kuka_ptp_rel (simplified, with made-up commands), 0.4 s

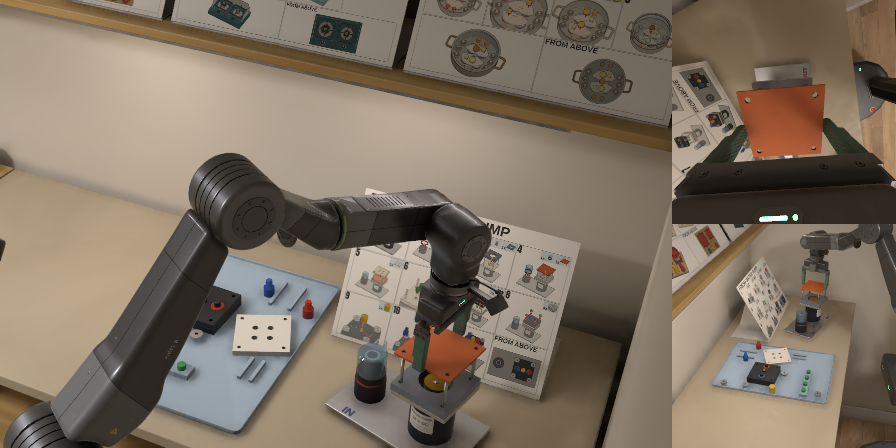R joints 44 47 56 3 78 71, 467 -473 205, 2 4 -100, -90 44 0, 109. Torso joints 533. Base. Camera -711 -540 1219, 81 17 -56, 23 -97 4

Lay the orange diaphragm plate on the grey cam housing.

PTP_REL {A1 0.25, A2 0.80, A3 0.07, A4 0.65, A5 -0.45, A6 -0.43}
GRIP(100.0)
